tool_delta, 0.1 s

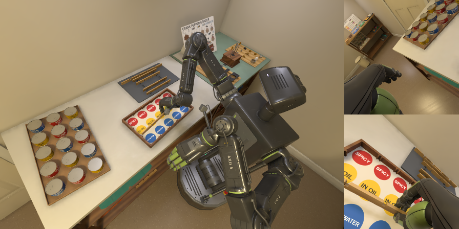R 45 780 593, 1 100 1, -74 0 67, 2, tips 15 37 124, 23 53 125, 6 54 125, -10 40 60, -20 38 56. L 116 605 252, 0 100 0, 93 0 37, 96, tips 15 12 123, 21 -106 124, 4 -106 125, -13 -107 122, -28 -104 102. Base. Camera 851, 9 80 60, 99 -12 0

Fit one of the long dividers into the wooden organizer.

R501492500501500499498t502511497i499494498m500495498r500500500l501500500 L500500500500500500500 B500500500
